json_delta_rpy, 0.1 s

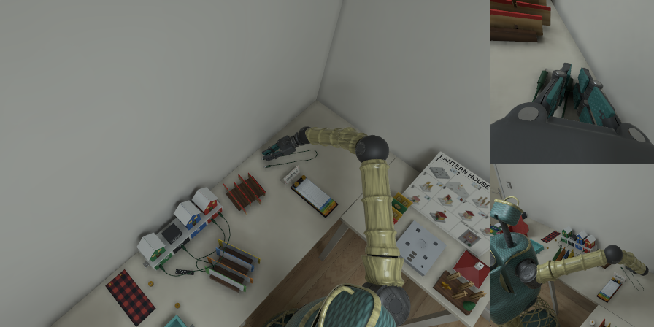R 898 -345 31, 28 79 -54, 94 -34 0, 16. Camera 165 253 1568, 42 -27 -87, -53 -85 0

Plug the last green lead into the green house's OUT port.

{"arm": {"position": {"x": 0.0, "y": 0.1, "z": 0.0}, "grip": 0.00}}
